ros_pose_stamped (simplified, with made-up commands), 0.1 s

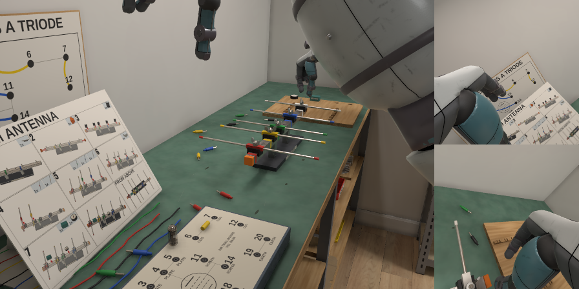R 649 -392 151, 1 0 -100, 71 -70 1, 21, tips 22 29 153, 22 86 155, 9 54 93. L 625 548 453, 42 -7 -91, -89 16 -42, 119, tips 21 14 152, 30 -130 154, 6 -130 154. Base. Camera 286 1056 498, 42 -83 -37, -89 -45 0
right_pose: {position: {x: 0.6494, y: -0.3916, z: 0.1509}, orientation: {x: 0.923, y: 0.385, z: 0.002, w: 0.002}}
right_gripper: {position: 0.0207}
right_thumb: {thumb_x: 0.0218, thumb_y: 0.0292, thumb_z: 0.1532}
right_index: {index_x: 0.0223, index_y: 0.0862, index_z: 0.1548}
right_middle: {middle_x: 0.0085, middle_y: 0.0544, middle_z: 0.0930}
left_pose: {position: {x: 0.6251, y: 0.5477, z: 0.4527}, orientation: {x: -0.628, y: 0.747, z: -0.165, w: 0.140}}
left_gripper: {position: 0.1190}
left_thumb: {thumb_x: 0.0214, thumb_y: 0.0136, thumb_z: 0.1519}
left_index: {index_x: 0.0299, index_y: -0.1296, index_z: 0.1536}
left_middle: {middle_x: 0.0058, middle_y: -0.1301, middle_z: 0.1545}
base: {forward: 0.0000, left: 0.0000, turn_left: 0.000}

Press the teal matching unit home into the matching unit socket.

right_pose: {position: {x: 0.6535, y: -0.4458, z: 0.1399}, orientation: {x: 0.945, y: 0.328, z: 0.002, w: 0.007}}
right_gripper: {position: 0.0195}
right_thumb: {thumb_x: 0.0215, thumb_y: 0.0297, thumb_z: 0.1531}
right_index: {index_x: 0.0220, index_y: 0.0860, index_z: 0.1547}
right_middle: {middle_x: 0.0085, middle_y: 0.0545, middle_z: 0.0926}
left_pose: {position: {x: 0.6252, y: 0.5476, z: 0.4522}, orientation: {x: -0.629, y: 0.747, z: -0.165, w: 0.140}}
left_thumb: {thumb_x: 0.0214, thumb_y: 0.0135, thumb_z: 0.1519}
base: {forward: -0.0001, left: -0.0001, turn_left: 0.000}
